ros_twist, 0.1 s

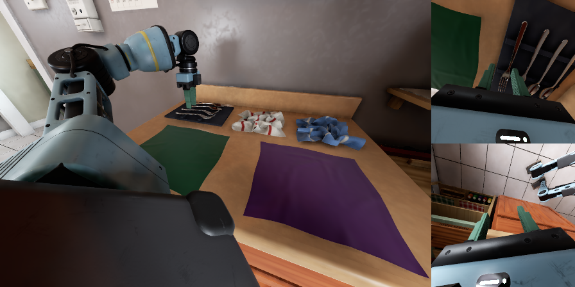R 417 -184 1005, 0 -1 -100, -96 29 0, 60. L 342 662 977, -1 -3 -100, 65 76 -3, 36. Base. Head 66 34. Camera 193 81 1181, 34 75 -57, 91 -41 0

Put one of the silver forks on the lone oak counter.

right_twist: {linear: {x: 0.000, y: 0.000, z: 0.000}, angular: {x: 0.00, y: 0.00, z: 0.00}}
right_gripper: {position: 0.060}
left_twist: {linear: {x: 0.000, y: 0.058, z: 0.000}, angular: {x: 0.02, y: -0.02, z: -0.10}}
left_gripper: {position: 0.036}
cmd_vel: {linear: {x: 0.000, y: 0.000}, angular: {z: 0.00}}
head: {pan: 0.00, tilt: 0.00}
